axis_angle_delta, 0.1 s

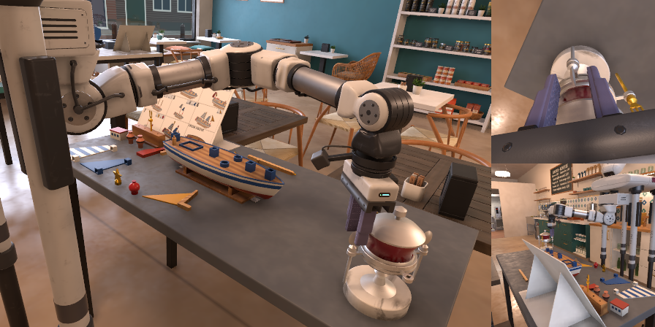R 472 -498 153, 2 -1 -100, 72 69 1, 32. Base. Camera -87 -639 502, 75 53 -40, 60 -79 8

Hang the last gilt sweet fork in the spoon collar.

position: 0.4 1.5 3.1; rotation: -0.07 0.12 0.99 3.5
